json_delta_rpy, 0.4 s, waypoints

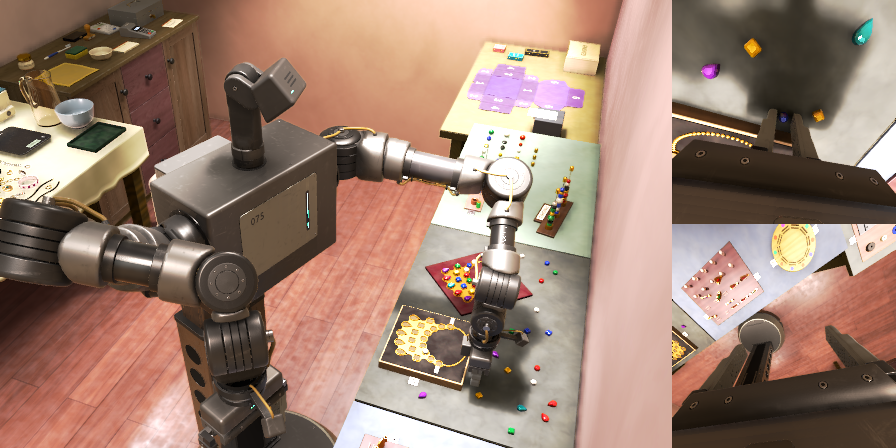R 446 -382 404, 0 0 -100, 0 -100 0, 110. L 501 254 16, 0 0 -100, 43 -90 0, 21. Camera 898 -715 1206, -52 61 -60, 75 66 0

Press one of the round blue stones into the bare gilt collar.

{"right": {"position": {"x": 0.2, "y": -0.1, "z": -0.1}, "rotation": {"roll": 0.0, "pitch": 0.0, "yaw": -0.1}}, "left": {"position": {"x": -0.4, "y": 0.6, "z": 7.8}, "rotation": {"roll": 0.0, "pitch": -0.1, "yaw": 0.0}, "grip": 0.00}}
